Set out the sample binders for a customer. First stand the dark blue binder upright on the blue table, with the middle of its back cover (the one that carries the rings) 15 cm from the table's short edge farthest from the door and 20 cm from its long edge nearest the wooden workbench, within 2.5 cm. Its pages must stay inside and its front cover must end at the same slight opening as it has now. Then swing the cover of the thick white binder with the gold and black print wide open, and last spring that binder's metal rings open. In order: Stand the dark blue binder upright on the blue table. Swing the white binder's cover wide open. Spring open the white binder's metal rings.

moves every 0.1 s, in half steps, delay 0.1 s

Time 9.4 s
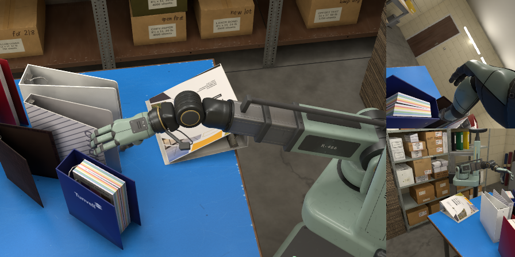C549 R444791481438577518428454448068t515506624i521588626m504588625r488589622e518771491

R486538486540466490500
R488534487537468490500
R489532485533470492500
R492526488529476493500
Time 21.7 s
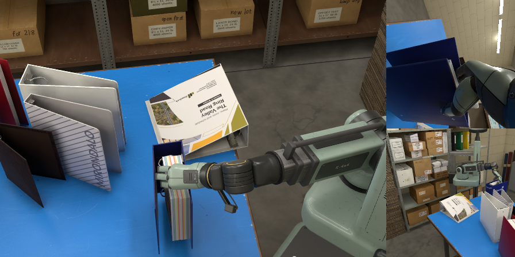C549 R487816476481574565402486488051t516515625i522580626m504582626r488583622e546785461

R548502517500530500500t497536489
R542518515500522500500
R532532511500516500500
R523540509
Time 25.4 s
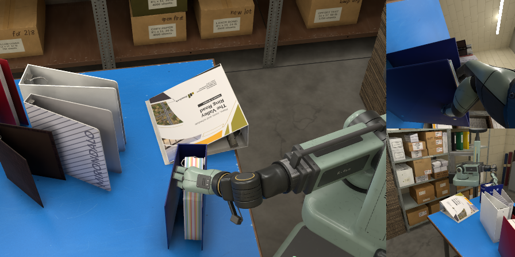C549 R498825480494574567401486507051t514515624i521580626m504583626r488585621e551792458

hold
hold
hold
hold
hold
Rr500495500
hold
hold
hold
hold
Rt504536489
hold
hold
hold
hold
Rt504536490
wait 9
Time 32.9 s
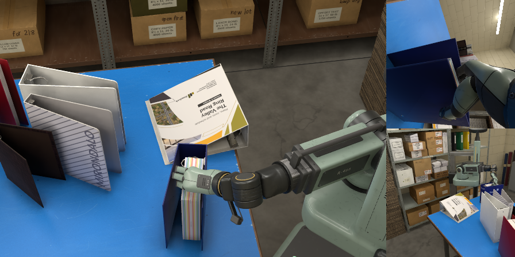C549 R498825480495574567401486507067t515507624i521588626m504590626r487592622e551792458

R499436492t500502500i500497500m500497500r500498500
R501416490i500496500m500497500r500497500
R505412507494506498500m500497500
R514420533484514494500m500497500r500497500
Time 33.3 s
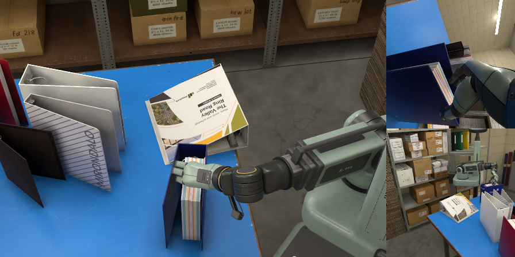C549 R498815478494574567401486507063t515508624i521586626m504588626r487590621e550786457

R525440563475522492500r500497500
R533460585468526489500r500497500
R538474598465530489500
R540482604463532487500
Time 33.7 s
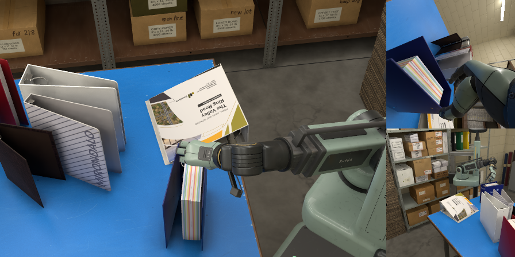C549 R502807486504582557402492519061t515509624i521585626m504585625r488586621e549775463

R543486607462534489500
R545488608462534489500
R546492607462534489500
R549494607462534489500
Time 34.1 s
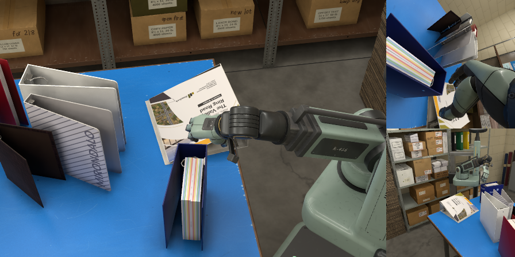C549 R509805501518591537407504536061t515509624i521585626m504585625r488586622e549768479

R550498605464534490500
R552500606464534490500
R553504605465536492500
R554508606464536493500
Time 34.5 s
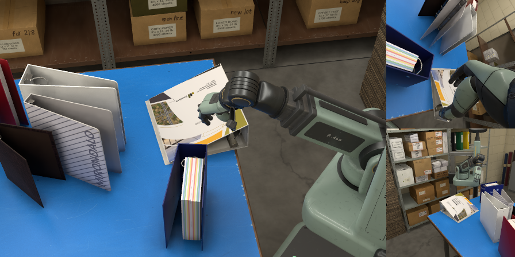C549 R517805516528595515415517550061t515509624i521585626m504585625r488586622e550764496

R557512603464536493500
R558518604463536495500
R559524600463536495500
R559530597463536497500
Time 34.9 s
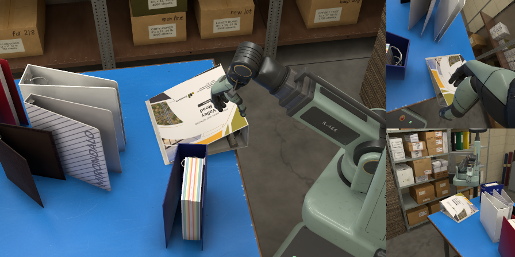C549 R526807531531594490426531560061t515509624i521585626m504585625r488586622e552763514

R559536594464536499500
R560544590464534499500
R558552586463534500500
R557558582463534500500
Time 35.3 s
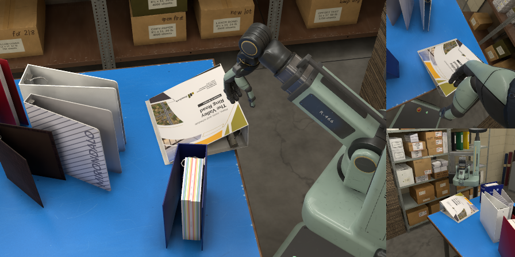C549 R535813544528590466439544565061t515509624i521585626m504585625r487586622e558766532

R553566579462534502500
R552574575463534503500
R550582568462534505500
R548588564462534505500
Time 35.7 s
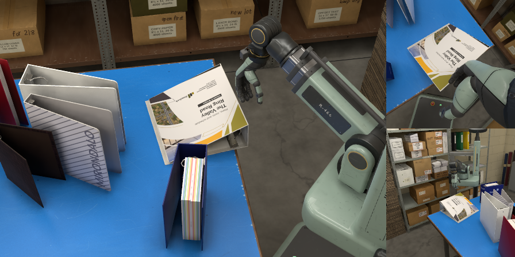C549 R542823555519580444450557565061t515509624i521585626m504585625r487586622e565774549

R545594559461532506500
R543598555461532506500
R540596549464530506500
R534592544466526506500
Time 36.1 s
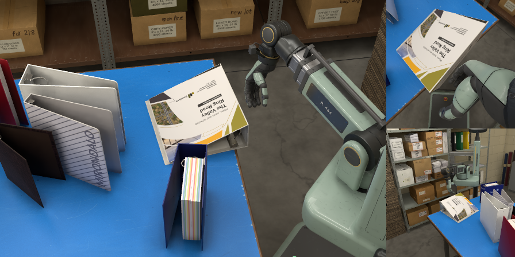C549 R549837563506567426458569559061t515509624i521585626m504585625r487586622e573787563

R527578536472522505500
R521562528478516505500
R514542517486512504500
hold
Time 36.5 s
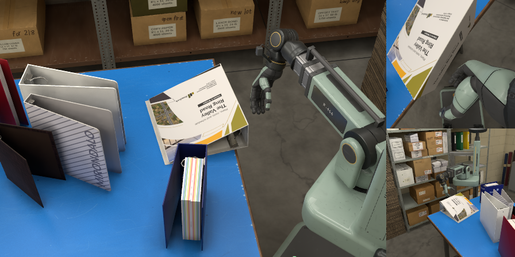C549 R553848568495554416463577552061t515509624i521585626m504585625r487586622e580800574

hold
hold
hold
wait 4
R497500500
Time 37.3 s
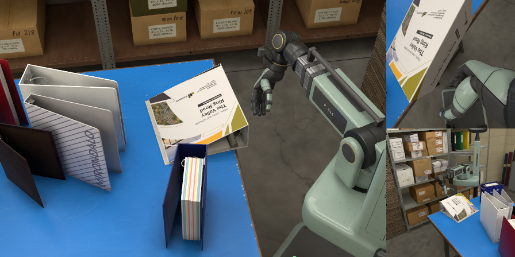C549 R553850569493553415463577552061t515509624i521585626m504585625r487586622e581803575

hold
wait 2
R484506494t500501500m500499500r500499500
R469514490t500504500i500496500m500496500r500496500
R453518484500502500500t500508500i500493500m500492500r500492500
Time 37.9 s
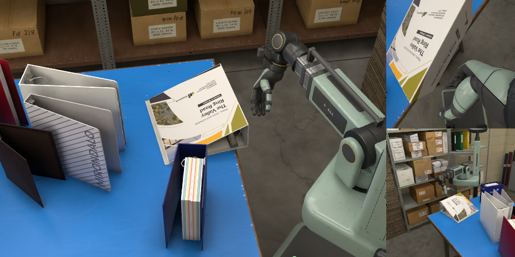C549 R553850568493553415463577552061t515509624i521585626m504585626r488586622e581803575

R445520482500504500500t500510500i500490500m500490500r500490500
R444516479500508500500t500510500i500494500m500495500r500495500
R446510478500512500500t500503500i500495500m500495500r500495500
R451504477500516500500t500503500i500496500m500496500r500496500
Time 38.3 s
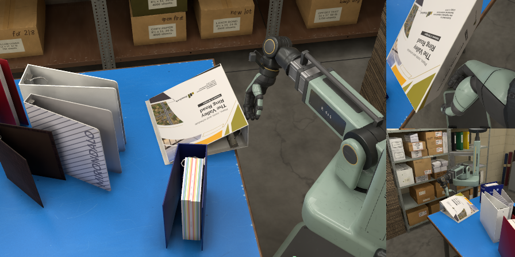C549 R545853566492553415464578552042t515518624i521576626m504576626r488576622e575806573

R454500477500518500500m500498500
R454500477500518500500t500510498i500494499m500497499
R454500477500518500500t501517496i500490498m500495498
R454500477500518500500t500499500i501501500m500499500
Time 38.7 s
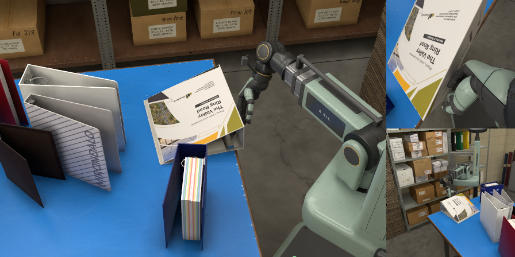C549 R538854562485553417469578555034t515523624i520571625m504572625r488572622e571806569

R454498477500518500500m500501501
R455498475500518500500i501508501
R454498477500518500500i501508501
R456500478499516502500i501508502m500501500
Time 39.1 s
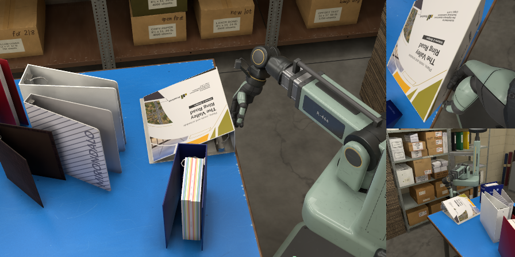C549 R531854559477553418475578558031t515523624i521568624m504571625r488572622e568806564

R463500482499514502500
R490500497i501506501
R518498515
R537494547
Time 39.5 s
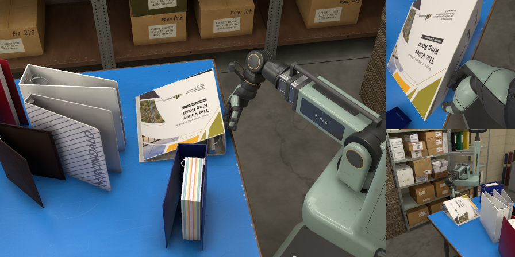C549 R525854556471553420479578559035t515522624i521573626m504572625r488572622e565806560

R542488577497500500500i500499500
R535480608496498499500i500496500
R525474628494496498500
R517470640493496496500
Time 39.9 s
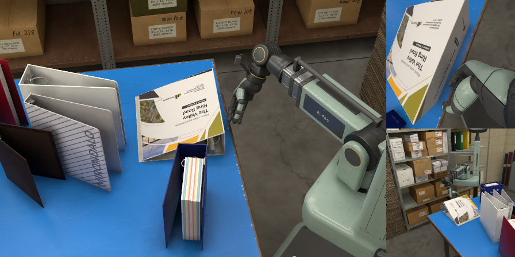C549 R531852565470552420479578558036t515522624i521574626m504572625r488572622e569805568

R511470645493496496500
R505470649491496498500
R498472648491496498500
R490474648488494498500
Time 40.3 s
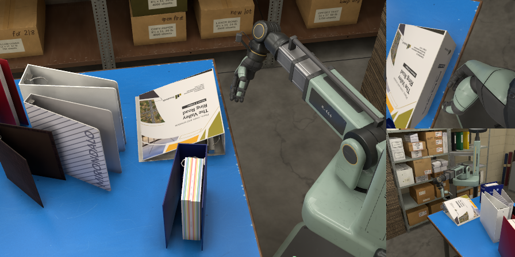C549 R533848586472549417479581555035t515522624i522572626m504572625r488572622e568802590

R477480645488494498500
R456488638486492498500
R434498628484490500500
R407512604482490500500
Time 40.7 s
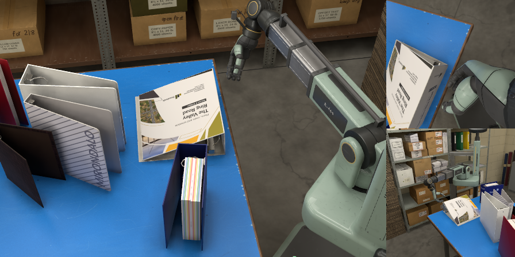C549 R531844608475544414478584549035t515522624i522572626m504572625r488572622e563800615

R385524581483490501500
R373536555482488503500
R367544537483488504500
R374546522483490504500
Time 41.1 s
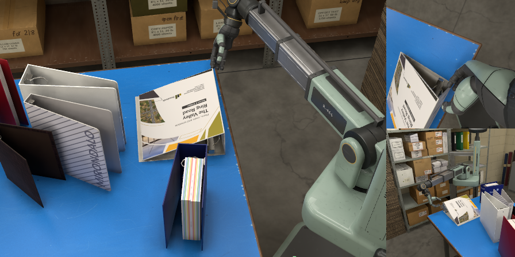C549 R516847622480536409475588540035t515522624i522572626m504572625r488572622e547805635

R386542514486492504500
R407536508489494504500
R428528505492494504500
R455518504
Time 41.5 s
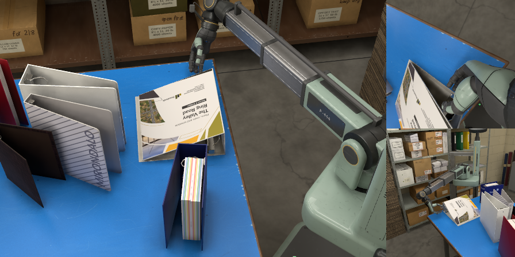C549 R498853625485528405471591531035t515522624i522572626m504572625r488572622e530814643

hold
hold
R497500500
hold
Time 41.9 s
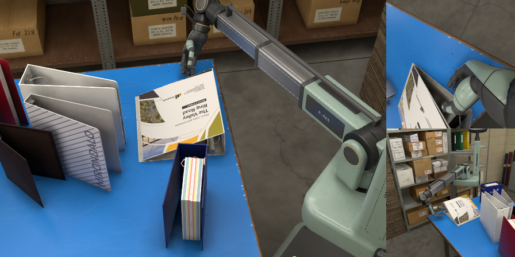C549 R492855625486525404470591528035t515522624i522572626m504572625r488572622e524817644

hold
R486502483500496500500
R474506465500492500500
R464508443502488501500
R463510435502488501500
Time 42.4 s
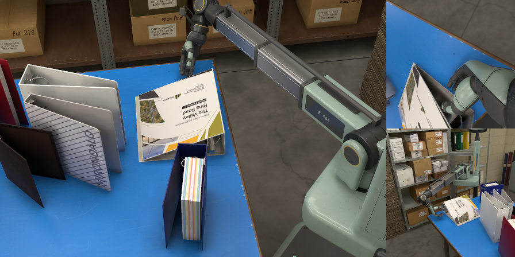C549 R491856623488525404470591528035t515522624i522572626m504572625r488572622e522817643

R468508429500490503500
R478508429
R486506433
R491502440
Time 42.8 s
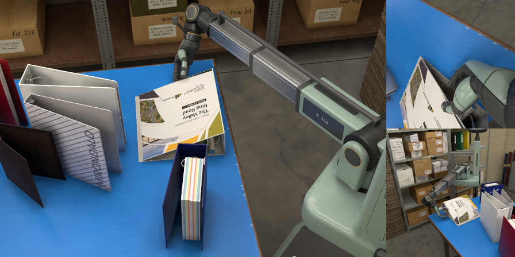C549 R486857613493526404467591527035t515522624i522572626m504572625r488572622e517818635

R501490459502498504500
R509476477504498511500
R521460491504496519500
R530446499506496526500
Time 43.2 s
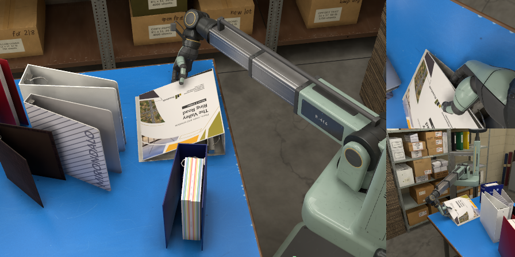C549 R485857606493526404465590527035t515522624i522572626m504572625r488572622e517818627

R539440504507494529500
R547436503508494533500i499498499
R554440504507494535500i499497499
R560444503507494535500
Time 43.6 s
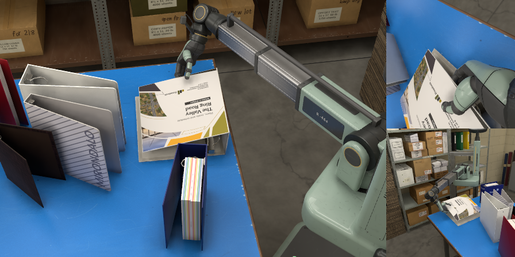C549 R490849606492529405452583529036t515522624i521574626m504572625r488572622e525812626

R566450506507494535500i500497499
R569454506507494535500
R573460507507494535500i500497500
R576464506507496535500
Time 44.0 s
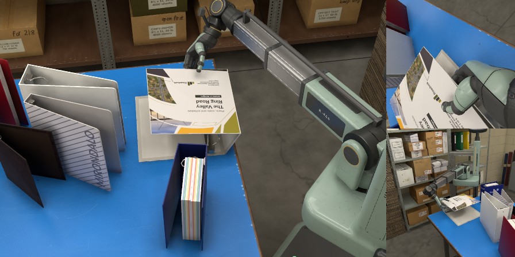C549 R500841606489531405437572530035t515522624i521572625m504572625r488572622e538807625

R581472506507496535500i501497500
R586478507507496535500
R590488505507496535500
R591498507509496536500i500499500
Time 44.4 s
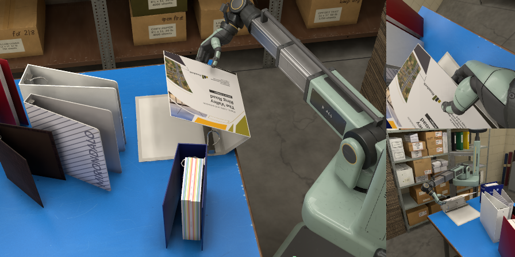C549 R511836607486532406424557531035t515522624i521571625m504572625r488572622e553806624

R593510508509498536500
R593516508510500535500i500501500
R593518508510502535500i500502500
R591514507510504535500
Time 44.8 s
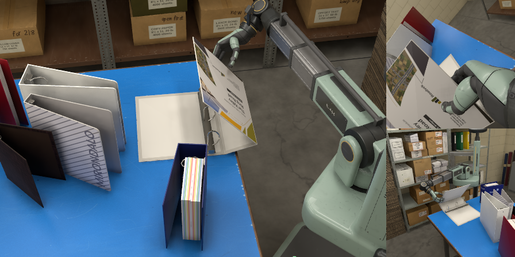C549 R525837609480533408415540533034t515522624i521570625m504572625r488572622e569811624

R590510505510504535500
R590506505510506532500
R591510504510508532500
R591514504510510529500
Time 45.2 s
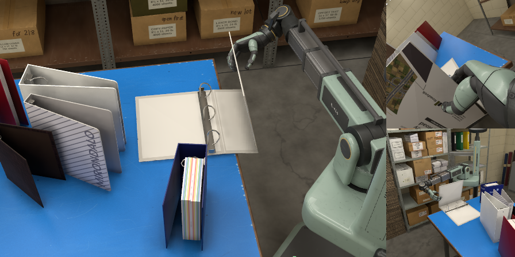C549 R539839610472534410410522537035t515521624i521572625m504572625r488573622e585816622

R583518504506510524500
R566516506504510517500
R543512505
R523506504502504504500
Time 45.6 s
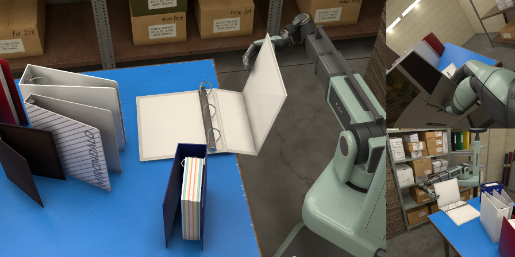C549 R552841610463533413410508542036t515521624i521572625m504572625r488572622e600822619

R509502502
hold
hold
Rt500501500
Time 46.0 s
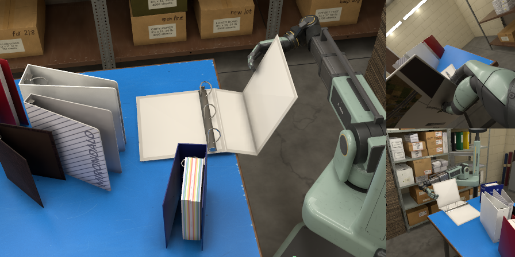C549 R555842611460533414410506544036t515521624i521572625m504572625r488572622e603823619

R500500503t500499501i500502501m500502500r500502500
R515502507500506500500t500495501i500506500m500506500r500506500
R533508517500510503500t501490500i500509500m500509500r500509500
R552514528499518502500t501487500i500511500m500511500r500511500
R566522537498522499500t501484499i500511500m500511500r500511500
R571534537494524495500t501483499i500511500m500511500r500511500
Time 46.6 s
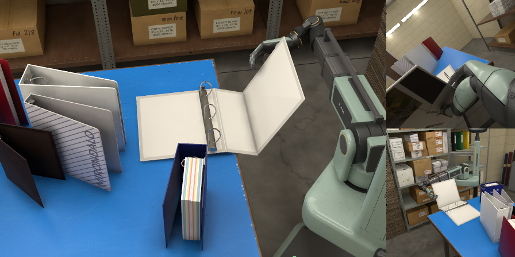C549 R558843613457533416412506547054t515512625i521581626m504581626r488581622e607824619

R572548532491524492500t501483498i500511500m500511500r500511500
R564562523488522490500t501484498i500511500m500511500r500511500
R555574515486518488500t502485497m500511500r500510500
R548580509485512487500t502487495i500507499m500511499r500511500
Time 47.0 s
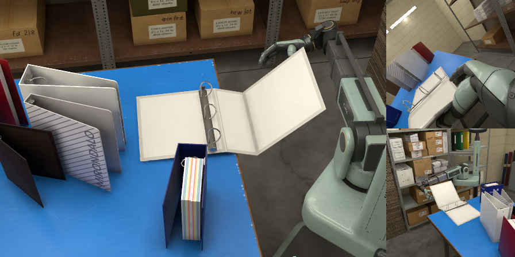C549 R569849618447531421419510558090t515490623i521595626m504595626r487596622e618829619

R541586504483508486500i500507499
R536590501484504484500t500497498i500506499m500504500
R528592500484500484500t500502501
R521594500484498484500t500504502
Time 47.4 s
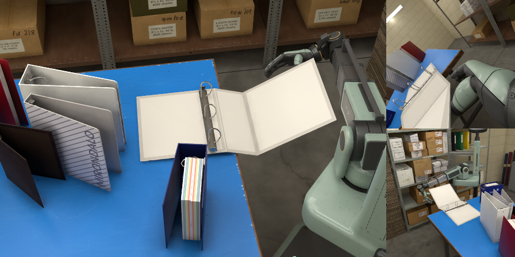C549 R576862619444527421424520561096t516477618i522605624m504606625r487606622e625839619

R516596500483498483500t500506503
R507596501484496481500t500506503
R500596500484496481500t500506503
R492596501486494480500t500505502
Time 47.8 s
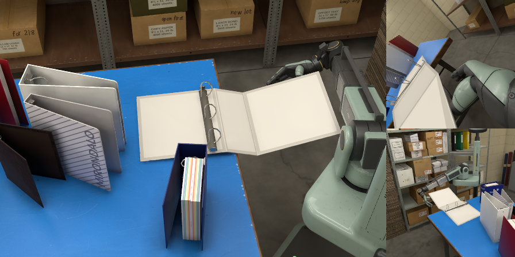C549 R579876619447525419425532558096t515484621i522605624m504606626r487606622e626850621

R486594501487494478500
R479594500488492477500
R474592499489490475500t501501500
R469590497491488474500
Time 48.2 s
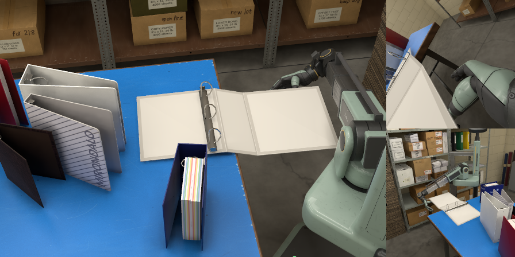C549 R577891619452523415427544553096t515488623i522605624m504606626r487606622e623860625

R466584497492486472500
R463574497496486471500
R464566499500484469500t501499500
R464558499505484470500t501498500
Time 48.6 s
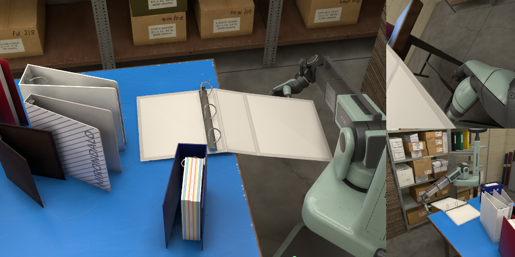C549 R573905619462525411431556545096t515490623i522605624m504606626r487606622e614868629

R466552497506484471500
R466546497508484472500t500498499
R466544497510484472500
R466542497510482472500
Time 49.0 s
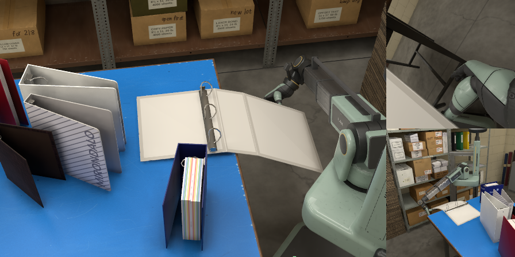C549 R568914618474532409436565541096t515488623i522605624m504606626r487606622e604871631

R463540497512482473500
R460540498512482473500
R456540497512484473500
R449542496512484473500
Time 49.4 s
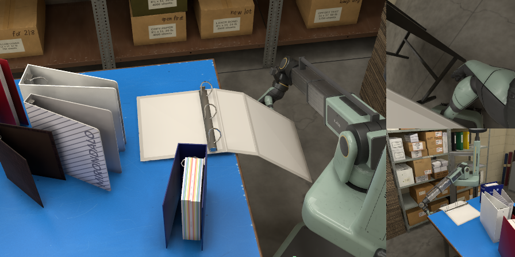C549 R563920618487539409442572539096t515488623i521605624m504606626r487606622e593872631

R446542496512484473500
R449538496512486476500
R456530497511488481500
R469520497t500500501
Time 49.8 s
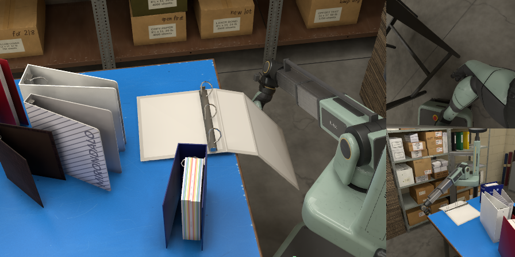C549 R556927617501546411450577539096t515487622i521605624m504606626r487606622e579873631

hold
hold
hold
hold
